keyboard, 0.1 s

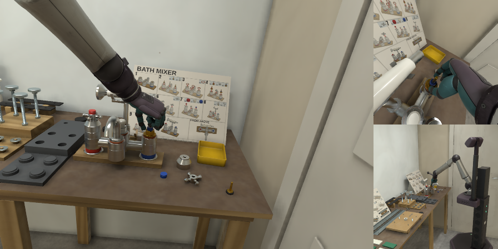R -80 279 659, -2 95 31, 99 -3 16, 16, tips 15 25 125, 15 69 125, 6 43 74, -10 40 66, -21 39 59. Base. Camera 407, 4 36 93, 99 -12 0

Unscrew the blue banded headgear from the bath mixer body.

> a1 e9 x1
